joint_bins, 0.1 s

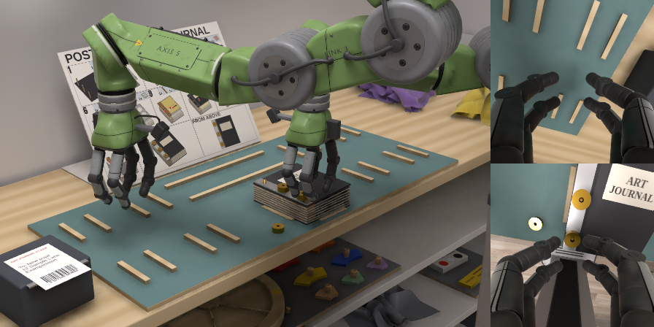R joints -44 -30 62 68 136 124 -101, 327 44 77, 0 0 -100, 21 -98 0, 27, tips 18 -21 146, 18 21 147, -18 21 147, -18 -21 147. L joints 18 -17 74 40 41 -120 -49, 481 330 110, 0 0 -100, -32 95 0, 32, tips 18 24 147, 18 -24 146, -18 -24 147, -18 24 146. Torso joints 774. Base. Camera -496 939 626, 69 -62 -38, -67 -74 -2

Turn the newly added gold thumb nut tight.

130 125 133 124 130 125 87 54 128 128 128 128 128 128 128 128 128 128 128 128 128 128 128 128 128 128 128 66 128 128 128 128 128 128 128 128 128 128 128 128 128 128 128 128
